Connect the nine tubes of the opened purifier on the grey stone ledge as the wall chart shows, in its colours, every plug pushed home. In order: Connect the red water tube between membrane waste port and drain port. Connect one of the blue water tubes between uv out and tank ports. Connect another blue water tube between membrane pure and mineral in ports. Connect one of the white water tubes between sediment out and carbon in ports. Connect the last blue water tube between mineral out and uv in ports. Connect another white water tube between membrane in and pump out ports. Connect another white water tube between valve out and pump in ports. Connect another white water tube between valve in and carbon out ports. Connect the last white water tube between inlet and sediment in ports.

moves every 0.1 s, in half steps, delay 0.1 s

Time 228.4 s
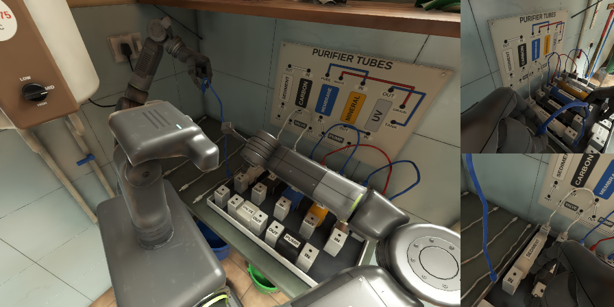C540 R515614370471594520556500583030t515524624i523569626m506569625r490541566l479539560e567573279 L478569424518580443405500469003t515466624i516442624m507455563r490457555l478458550e407594423

hold
hold
hold
hold
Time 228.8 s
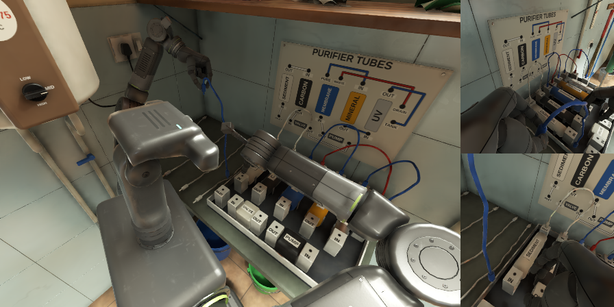C540 R515614370471594520556500583030t515524624i523569626m506569625r490541566l479539560e567573279 L478569424518580443405500469003t515466624i516442624m507454563r490457555l478458550e407594423

hold
hold
hold
hold
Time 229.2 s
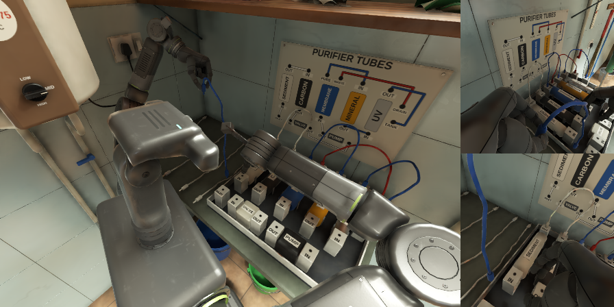C540 R515614370471594520556500583030t515524624i523569626m506569625r490541566l479539560e567573279 L478569424518580443405500469003t515466624i516442624m507454563r490457555l478458550e407594423

hold
hold
hold
hold
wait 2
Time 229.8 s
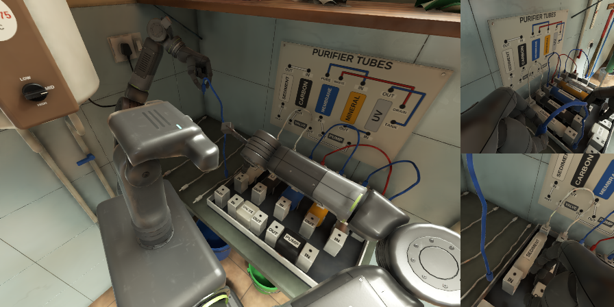C540 R515614370471594520556500583030t515524624i523569626m506569625r490541566l479539560e567573279 L478569424518580443405500469003t515466624i516442624m507454563r490457555l478458550e407594423

hold
hold
hold
hold
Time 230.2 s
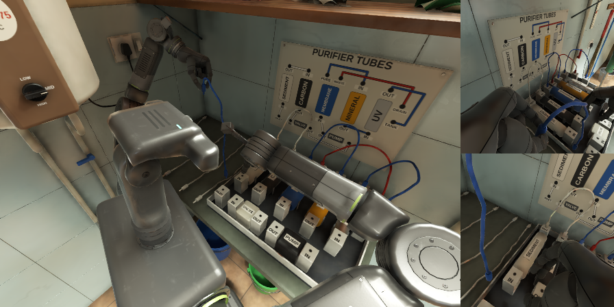C540 R515614370471594520556500583030t515524624i523569626m506569625r490541566l479539560e567573279 L478569424518580443405500469003t515466624i516442624m507454563r490457555l478458550e407594423

hold
hold
hold
hold
